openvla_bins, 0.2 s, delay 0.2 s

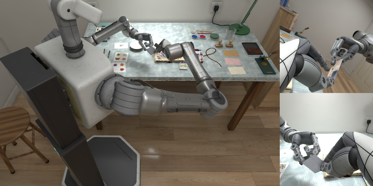R 99 -259 1240, -48 23 84, 37 -82 44, 0, tips 18 48 134, 18 58 135, 7 48 68, -11 46 60. L 50 -287 1279, 19 90 -38, -97 24 8, 7, tips 16 -34 134, 17 -67 135, 7 -47 80, -11 -44 71. Camera 1666, 0 -67 -75

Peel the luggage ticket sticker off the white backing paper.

128 128 128 128 128 128 0 128 128 128 128 128 128 128 128 128 128 128 128 129 128 129 128 128 128 17 128 128 128 128 128 128 128 128 128 128 128 128
